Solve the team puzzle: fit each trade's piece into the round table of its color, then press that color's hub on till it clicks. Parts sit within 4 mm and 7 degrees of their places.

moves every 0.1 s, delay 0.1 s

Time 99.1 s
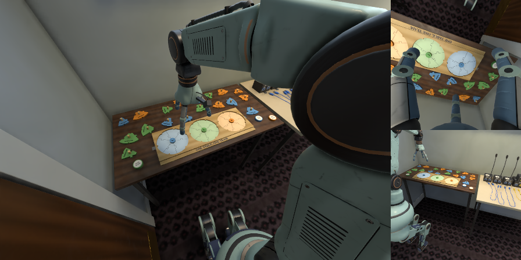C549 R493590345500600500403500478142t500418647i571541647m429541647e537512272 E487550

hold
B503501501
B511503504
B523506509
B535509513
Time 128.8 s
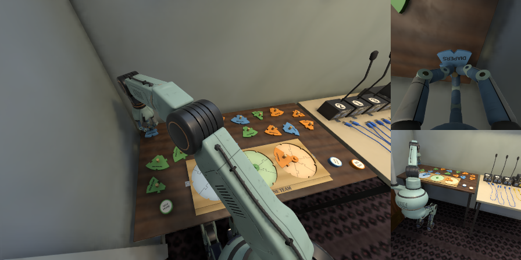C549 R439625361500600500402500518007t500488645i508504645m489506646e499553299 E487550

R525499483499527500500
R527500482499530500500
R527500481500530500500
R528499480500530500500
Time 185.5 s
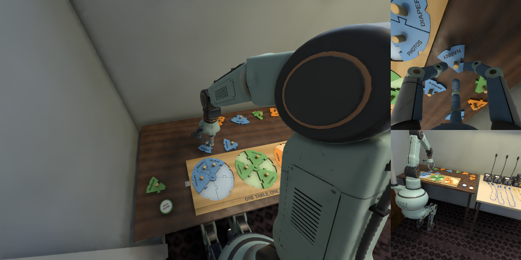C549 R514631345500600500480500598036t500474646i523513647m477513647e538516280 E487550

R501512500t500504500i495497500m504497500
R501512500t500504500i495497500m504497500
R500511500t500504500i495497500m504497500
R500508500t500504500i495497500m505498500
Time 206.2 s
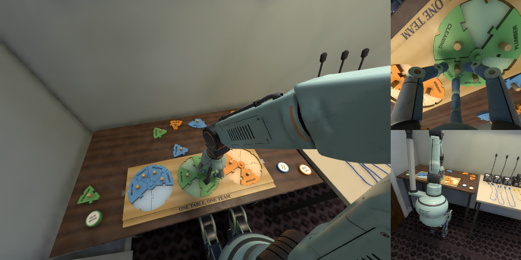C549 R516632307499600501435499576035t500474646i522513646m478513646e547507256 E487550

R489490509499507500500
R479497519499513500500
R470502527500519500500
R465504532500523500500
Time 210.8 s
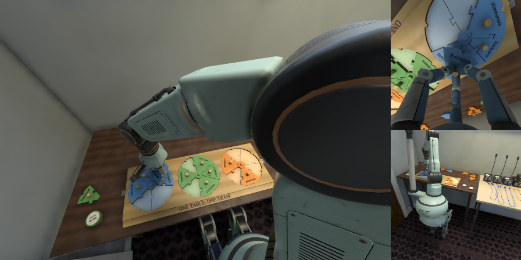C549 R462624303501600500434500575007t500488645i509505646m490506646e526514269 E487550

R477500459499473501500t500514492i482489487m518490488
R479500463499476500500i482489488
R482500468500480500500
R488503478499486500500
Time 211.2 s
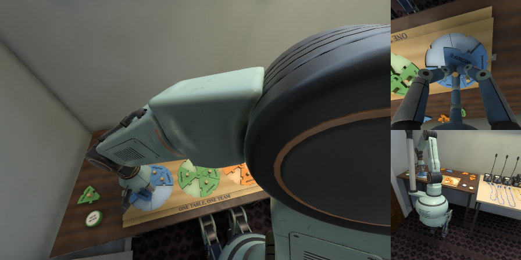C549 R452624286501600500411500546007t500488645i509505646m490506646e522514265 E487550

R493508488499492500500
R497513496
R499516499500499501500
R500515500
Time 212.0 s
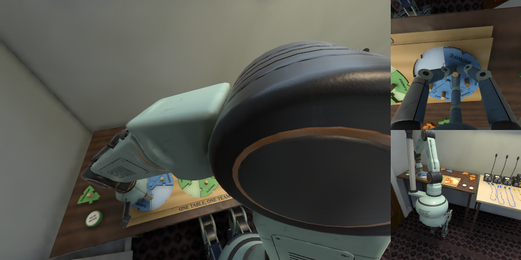C549 R449632281500600500406500535007t500488645i509505646m490506646e516516265 E487550

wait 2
R501501501
R501503501500499501500
R500504501
R500505500
R500505500
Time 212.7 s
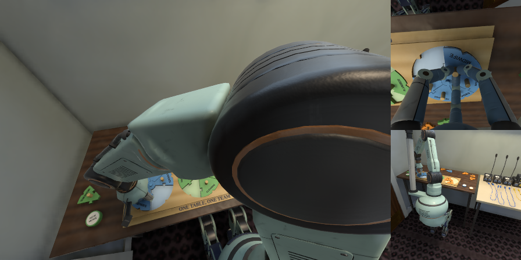C549 R449633282499600500406499535007t500488645i509505646m490506646e516517265 E487550

R500505500
R500505500
R500504500
hold
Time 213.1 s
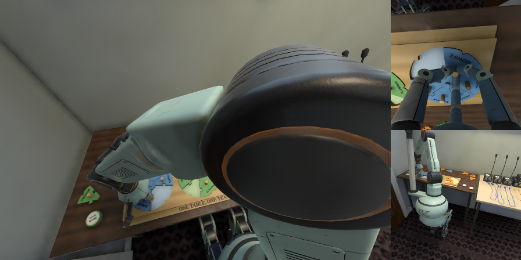C549 R449635282499600500406499535007t500488645i509505646m490506646e515517266 E487550

hold
Rt500511495i486492492m514492492
Rt500504498i495497497m505497497
Rt500499500i501500500m499500500
Rt500498500i502501500m498501500
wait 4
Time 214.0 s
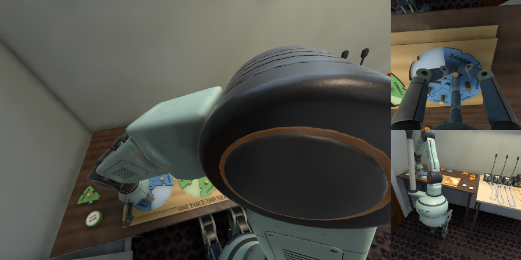C549 R449636282499600500406499535012t500486646i512506646m487507646e515517266 E487550

R500496500t500488500i511507500m491506500
R500491500m490506500
R500486500t500490501m491505501
R499483500
R494485500i502501501
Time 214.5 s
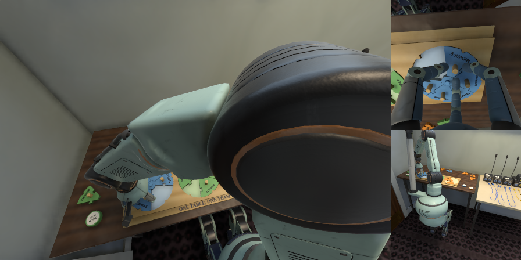C549 R450632282499600500406499535033t500474646i521512646m479512646e517516265 E487550

R486490501500499500500i501501500
R473496501500498499500
R461501501500496499500
R453503501500495500500
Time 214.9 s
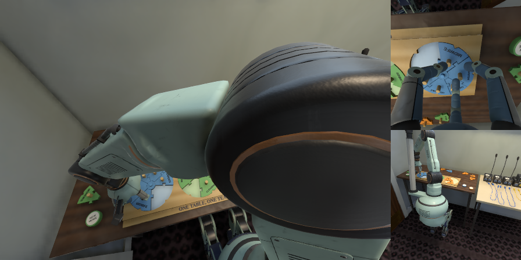C549 R443627282499600500406499533037t500473647i523513646m477513647e514517265 E487550

R450503502500496500500
R450503502500496500500
R450504502500495501500
R451503502500495501500
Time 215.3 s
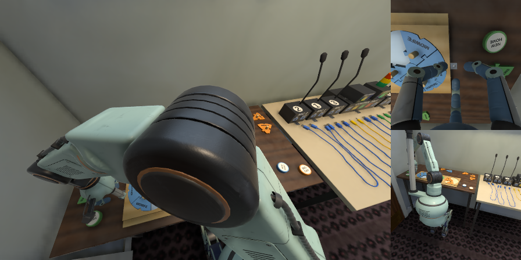C549 R422628283501600500404501527037t500473647i523514646m477513647e498527266 E487550

R450503502500495501500
R455503501500496501500
R463502501501497500500
R474501501501498501500
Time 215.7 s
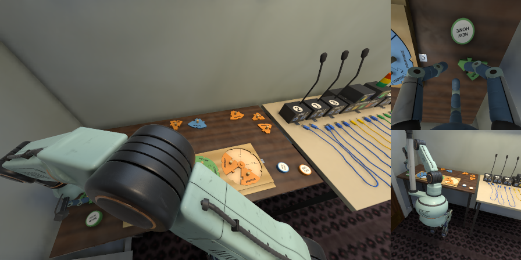C549 R402630283501600499402501520037t500473647i523514646m477513647e483542266 E487550

R485501501500498501500
R494500501
hold
hold
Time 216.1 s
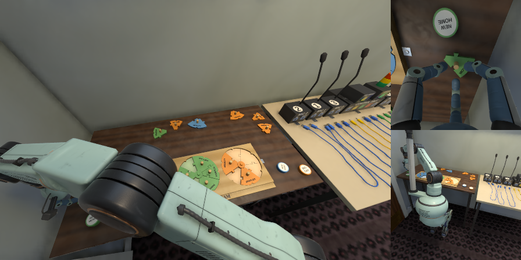C549 R394630284501600500402501517037t500473647i523514646m477513647e476550265 E487550

hold
R499502501t500505500i497498500m505497500
R499505501
R499509501t500505500i497498500
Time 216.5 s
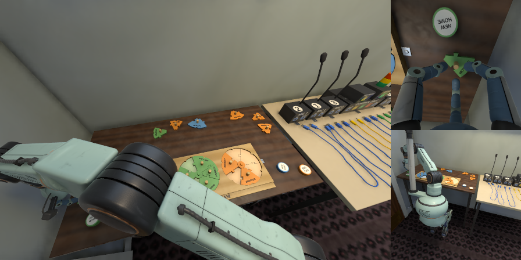C549 R394630284500600500402500517036t500474647i523513646m478513647e476550265 E487550

R500511501t500505500i496498500m505497500
R500512500t500505500i496498500m505497500
R500511500t500505500i496498500m505497500
R500508500t500505500i496498500m505497500
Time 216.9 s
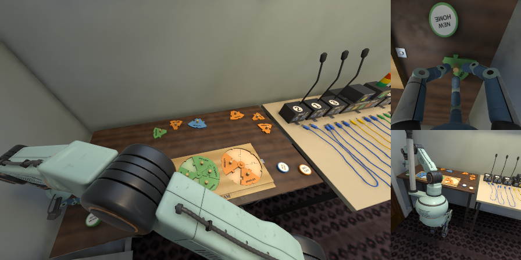C549 R394635284500600500402500517021t500482647i518511646m485509647e475552266 E487550

R500505500t500505500i496498500m505497500
Rt500505500i496497500m505497500
Rt500505500i496497500m505497500
Ri496497500
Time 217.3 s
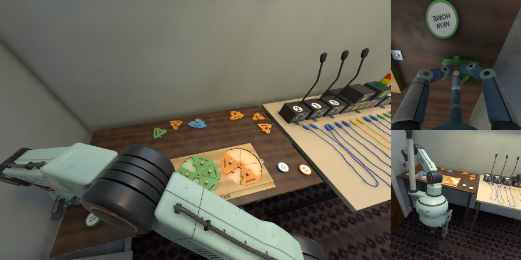C549 R394637284500600500402500517012t500487647i514508646m490506647e475552266 E487550

Rt500504497i495497497m506496496
Rt500510494i488493492m513492491
Rt500516491i481489487m520488485
R500499500t500516491m520489485
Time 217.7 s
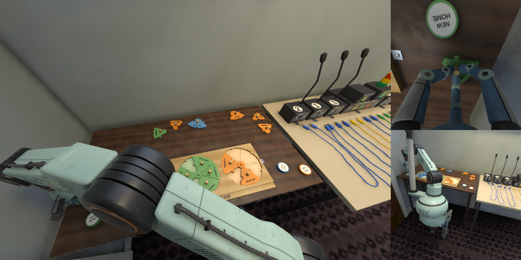C549 R394637284500600500402500517008t500488646i513507646m491505647e475552266 E487550

R500494500m520489486
R500487500
R500478500
R501472501i481489488
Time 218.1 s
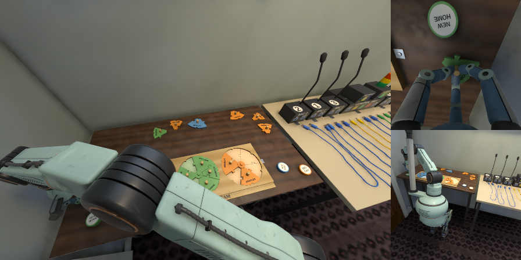C549 R394635284500600500402500517007t500489646i512507646m492504646e476551266 E487550

R506475502500502500500
R514483504500503500500
R527492508500505500500
R539497512500507500500
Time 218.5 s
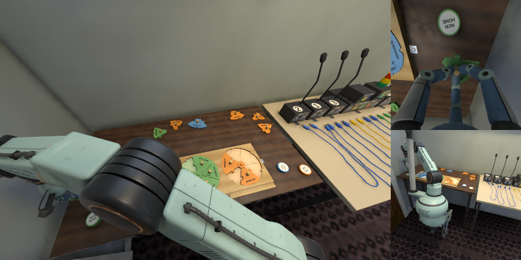C549 R397625285500600500402500520007t500489646i512507646m492504646e480545266 E487550

R547499515500509499500
R550500516500510499500
R552500516500510500500
R551499516500509500500
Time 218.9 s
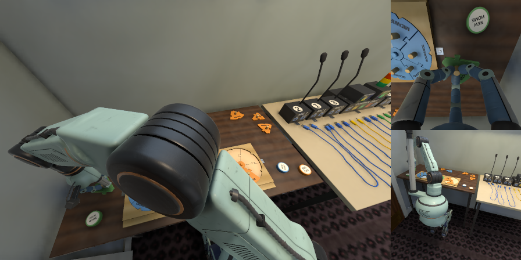C549 R416624291500600500405500532007t500489646i512507646m492504646e494532269 E487550

R552499516500509499500
R551500516500509499500
R552500516500510499500
R550500515500510499500
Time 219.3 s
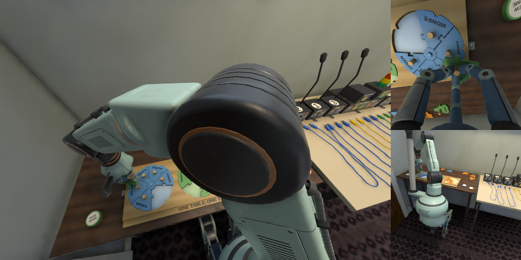C549 R438624298499600500411499545007t500489646i512507646m492504646e510521270 E487550

R551500516500510499500
R550499516500509499500
R551499516500509499500
R551500516500509499500m519490487
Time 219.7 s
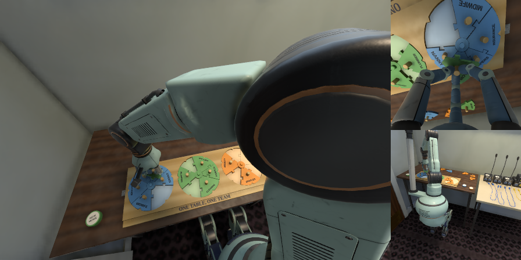C549 R460624305500600500418500557007t500489646i512507646m492504646e524515269 E487550

R550500516500509499500
R549500515500509500500
R544500513500509500500
R538500512500507499500
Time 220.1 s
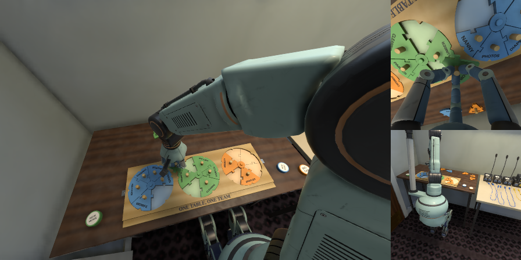C549 R482624311499600500427500568007t500489646i512507646m492505646e536511266 E487550

R525503508500505499500
R514507505
R507513502
R502516501
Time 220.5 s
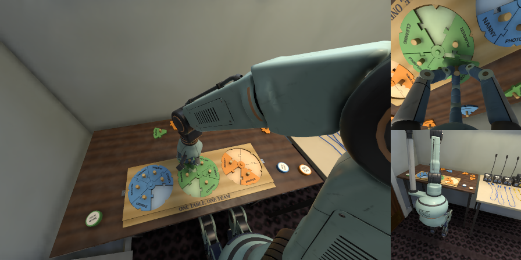C549 R494626315499600500433500574007t500489646i512507646m492505646e540509264 E487550

R500514500
R499510500
R500505500
hold
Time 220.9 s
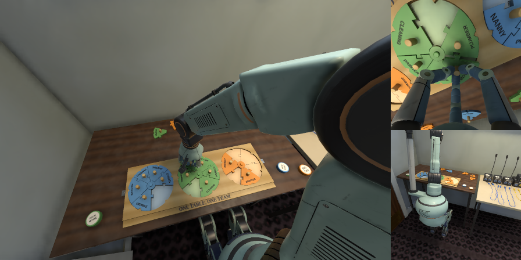C549 R495631315500600500432500574007t500489646i512507646m492505646e538511267 E487550

R500500500
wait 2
R500500499501499500500
R500501499501497500500
R499501499500497500500i481488487
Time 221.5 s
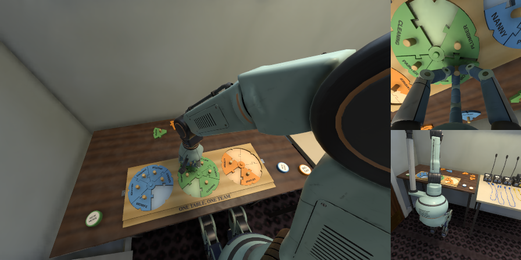C549 R495632315500600500432500573007t500489646i512507646m492505646e538511267 E487550

R499501500500497500500
R500503500
R501505500
R500505500
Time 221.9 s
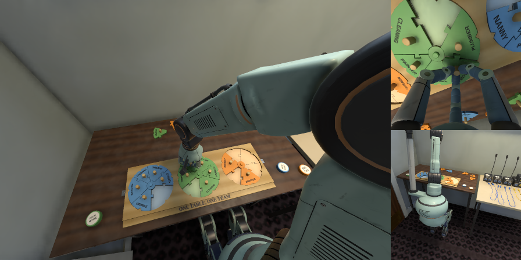C549 R495633315500600501429499570007t500489646i512507646m492505646e537511267 E487550

R500505500
R500505499
R500505500
R500503500
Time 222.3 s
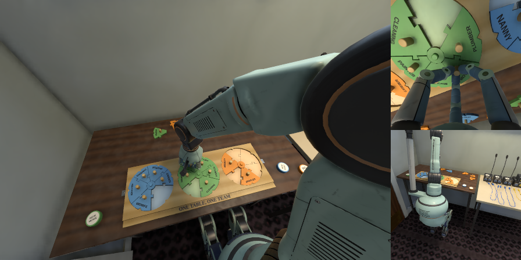C549 R495635315500600501429499571007t500489646i512507646m492505646e536512269 E487550

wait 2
Rt500511494i486491491m515493491
Rt500504498i495497497m505497497
Rt500499500i501500500m499500500
Rt500497500i502501500m497501500
Rt500497500i502501500m498501500
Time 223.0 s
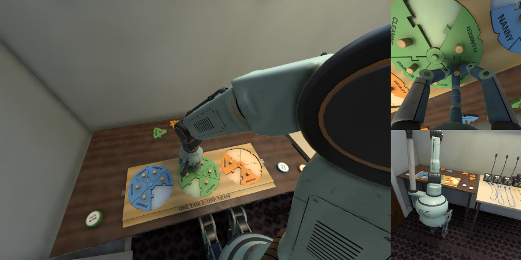C549 R495635315500600501429499571010t500488646i514508646m491505647e536512269 E487550

hold
Rm499501500
Rt500499500i499499500m497502500
Rt500498500
hold
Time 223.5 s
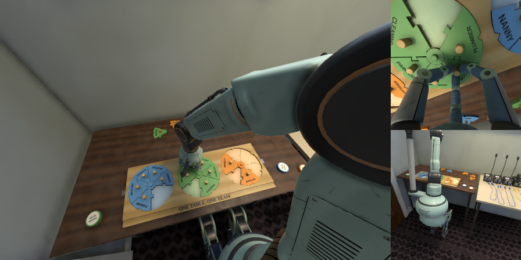C549 R495636315500600501429499571015t500485646i514508646m487507646e536512269 E487550

hold
R500496500t500493500i505503500m494504500
R500491500t500489500i509506501m490506500
R500485500i509505501
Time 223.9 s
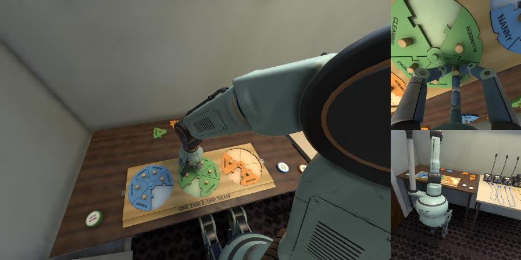C549 R495634315500600501429499571022t500480646i516509646m484509646e536512268 E487550

R500482501
R500485506
R501490513
R503496525500499500500
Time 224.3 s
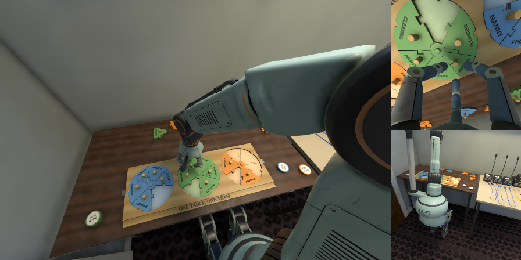C549 R495628317500600501429499570038t500473646i523513647m477514647e539510266 E487550

R504500536500498500500
R504502543500498499500
R504503546500498499500
R505502547500498500500
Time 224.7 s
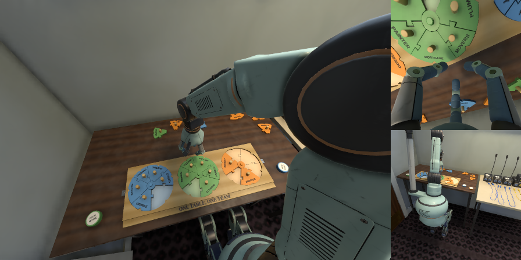C549 R496628332500600500427500569038t500473646i523513647m476514647e536513272 E487550

R506502547501498500500
R505502546501497500500
R504503546
R505503546501498500500
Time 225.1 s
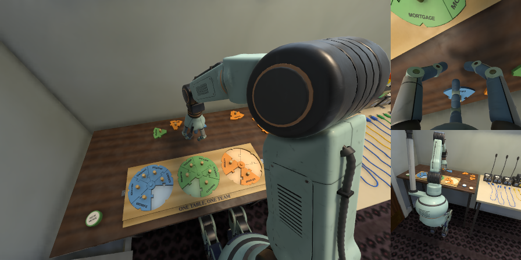C549 R499629355500600500425500566038t500473646i523513647m476514647e531523288 E487550

R505502547501498500500
R505502547500498500500
R505502544500498500500
R504502541501498500500
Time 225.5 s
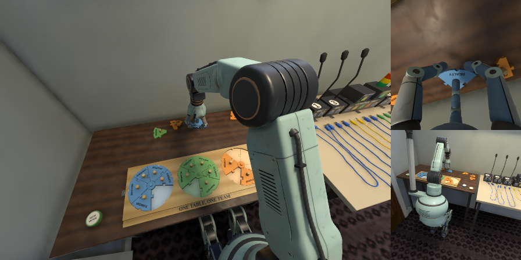C549 R501629373500600499423501564038t500473646i523513647m476514647e530531298 E487550

R504502534501498500500
R502501523
R501501514
hold
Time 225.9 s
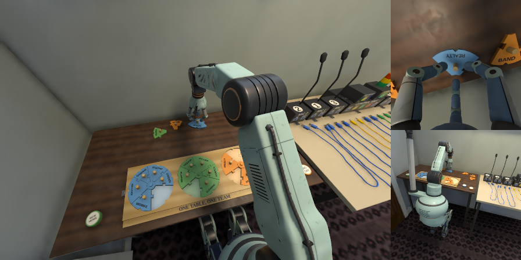C549 R502630386500600499421501562038t500473646i523513647m476514647e529542307 E487550

hold
R500499500
hold
R500500500t500504500i495497500m504498500
R500503500
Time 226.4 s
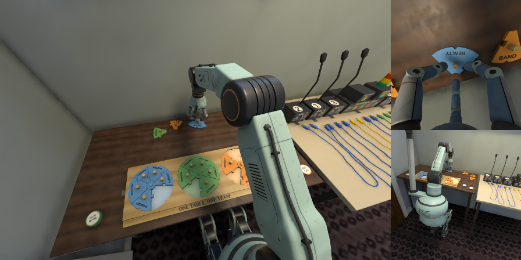C549 R502630387500600500422500562038t500473646i523513647m476514647e529543308 E487550

R501505501t500504501i495497500m504497500
R501509501t500504501i495497500m504497500
R500512501t500505500i495497500m504497500
R500512500t500506500i495497500m505498500
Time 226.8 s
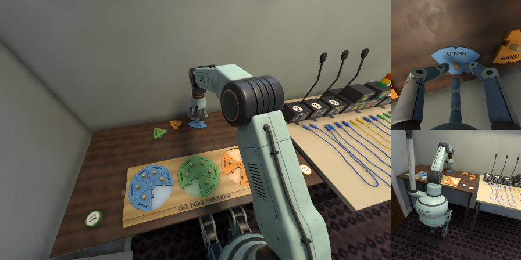C549 R502633387500600500422500562026t500478647i517510647m481510647e528544309 E487550

R500511500t500506500i495497500m505498500
R500508500t500505500i495497500m505498500
R500505500t500506500i494497500m505497500
Rt500506500i494497500m505497500
